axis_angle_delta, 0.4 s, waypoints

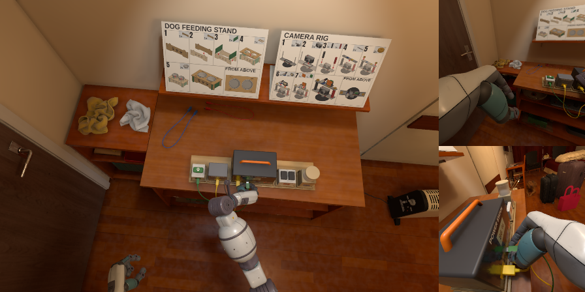R 961 -307 811, 59 -29 -75, -52 -85 -9, 2, tips 15 42 152, 24 73 155, 9 56 79. L 752 232 1016, 23 -47 -86, -97 -21 -14, 14, tips 21 -34 153, 23 -82 155, 8 -54 93. Base. Camera 677 -56 2181, 36 -12 -93, -31 -95 1

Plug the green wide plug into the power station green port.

right position: 0.4 -0.1 0.2; rotation: 0.00 0.59 -0.80 1.7; gripper: 0.0; thumb: 0.6 1.7 -0.6; index: 0.3 -1.9 -0.7; middle: 0.0 -0.1 0.1
left position: 0.0 0.0 0.0; thumb: -0.1 0.0 -0.1; index: 0.0 0.0 0.0; middle: 0.0 0.0 -0.1
base: 0.0 0.0 0.0
